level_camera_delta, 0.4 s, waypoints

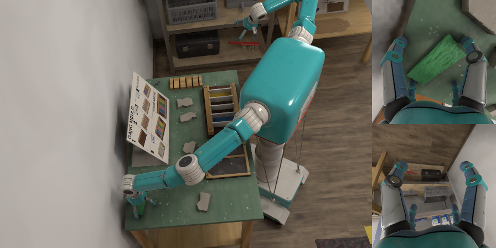R 204 1366 1581, -28 89 37, -80 -42 42, 123, tips 0 -68 124, 68 0 124, 0 68 123, -68 0 124. L -378 1514 598, 0 100 0, 16 0 99, 126, tips 0 70 123, 69 0 123, 0 -70 123, -70 0 123. Base. Camera 1509, -9 82 56, 99 11 0

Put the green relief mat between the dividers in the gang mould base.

R500500500500500500499i500500500m500500500r501500501 L500500500500500500472t500491500i486500499m500515499r514500499
